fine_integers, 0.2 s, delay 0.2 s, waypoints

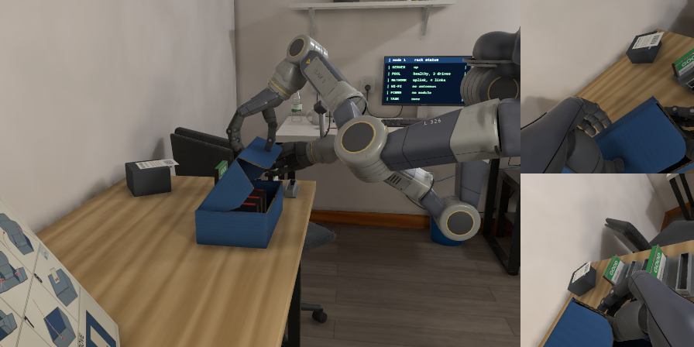R 606 -243 935, 91 31 -26, 28 -95 -15, 0, tips 16 39 125, 23 52 126, 4 54 125, -13 54 122, -28 50 109. L 599 -143 996, 4 0 -100, -100 0 -4, 50, tips 15 -15 124, 21 -79 125, 4 -79 125, -13 -80 121, -27 -82 109. Base. Camera 391 929 1238, 17 -95 -27, -98 -17 -1
60597,-24328,93539,-22703,-1958,-17028,0,1555,3858,12480,2266,5180,12572,412,5434,12487,-1315,5400,12180,-2772,4977,10896,59945,-14325,99584,-22041,22052,-448,4989,1512,-1450,12428,2100,-7943,12511,389,-7935,12537,-1274,-8024,12133,-2736,-8191,10942,0,0,0

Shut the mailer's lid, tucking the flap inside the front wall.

60908,-23879,92982,-22778,-2010,-16622,0,1970,5888,11676,2001,4121,12157,446,5037,12338,-1236,4687,11867,-2772,5023,10901,60131,-14305,99393,-22037,22049,-453,5128,1508,-1496,12388,2096,-7939,12513,386,-7922,12533,-1277,-8009,12132,-2742,-8205,10941,25,37,-4
